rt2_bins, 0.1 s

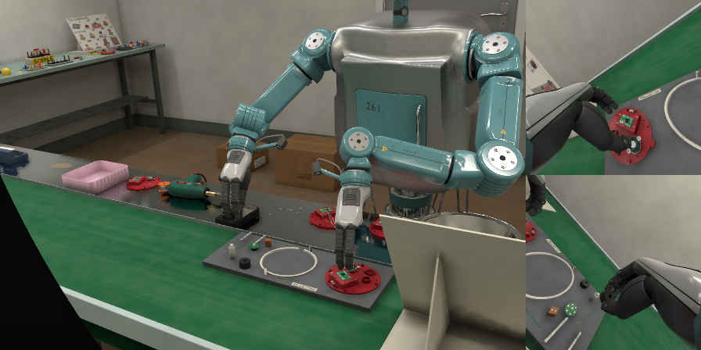R 595 -148 112, 17 5 -98, 94 30 17, 15, tips 14 30 124, 24 62 126, 6 59 125. L 565 121 71, 0 -1 -100, -88 -47 0, 58, tips 15 -10 124, 24 -83 126, 6 -84 125. Base. Camera 1399 627 624, -71 -61 -36, -63 77 -6

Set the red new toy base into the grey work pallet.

0 128 128 128 128 128 128 253 128 128 128 128 128 128 128 128 128 127 128 129 128 129 152 101 128 128 128 128 128 128 128 128 128 128 128 128
